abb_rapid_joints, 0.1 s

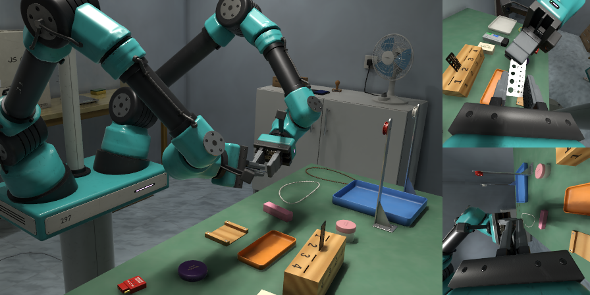R joints -10 43 103 98 40 109, 611 58 199, 38 88 -30, 11 -36 -93, 5. L joints 4 38 100 64 57 48, 597 114 186, 14 -92 -35, -99 -15 -1, 29. Camera 1127 -753 560, -58 76 -31, 79 61 2
T_ROB_R: MoveAbsJ [-10.4,43.0,103.2,98.3,40.5,108.6], vmax, fine, tool0;
T_ROB_R: g_MoveTo 4.7;
T_ROB_L: MoveAbsJ [3.6,38.5,99.7,64.4,56.9,47.6], vmax, fine, tool0;
T_ROB_L: g_MoveTo 29.0;

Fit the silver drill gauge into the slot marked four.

T_ROB_R: g_MoveTo 0.0;
T_ROB_L: g_MoveTo 0.1;
